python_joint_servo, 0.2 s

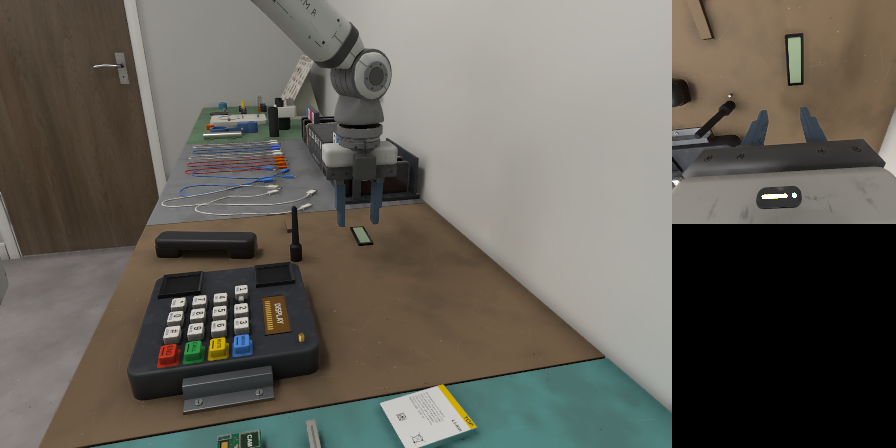R joints -6 47 83 0 50 -69, 681 62 69, 0 0 -100, 97 -26 0, 46. Torso joints 488. Base. Camera 370 -506 339, 39 83 -40, 90 -43 0
arm.servo_j([-0.101, 0.819, 1.457, -0.004, 0.867, -1.208])
arm.gripper.move(0.046)
torso.move(0.488)
base.move(0.000, 0.000, 0.000)

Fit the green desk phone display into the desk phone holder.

arm.servo_j([-0.152, 0.902, 1.323, 0.003, 0.910, -1.156])
